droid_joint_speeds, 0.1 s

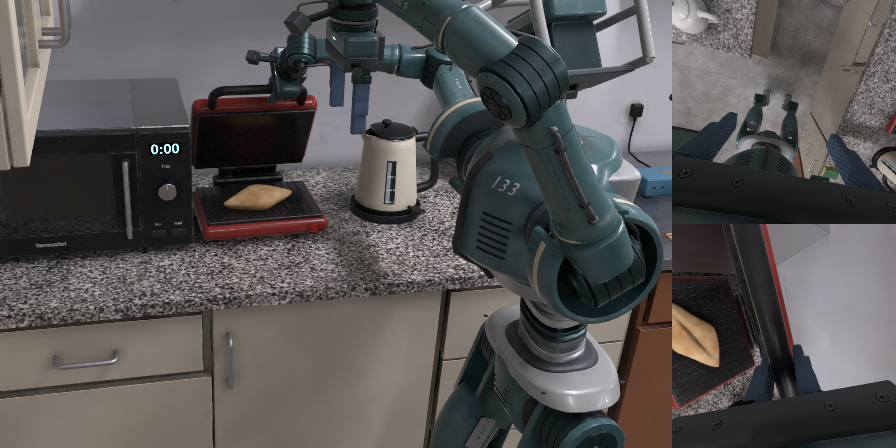R joints 52 106 -48 94 -125 79 -10, 328 -741 322, 16 -72 -67, 2 -68 73, 22. L joints 149 6 -105 69 147 -105 63, 353 -10 526, 0 0 -100, 0 -100 0, 110. Torso joints 464. Camera 668 1105 915, -24 -86 -44, -97 24 5

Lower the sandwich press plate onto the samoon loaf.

[-0.07, 0.01, -0.16, 0.55, 0.20, 0.26, 0.61, 0.82, 0.00, 0.00, 0.00, 0.00, 0.00, 0.00, 0.00, 0.00, 0.000]
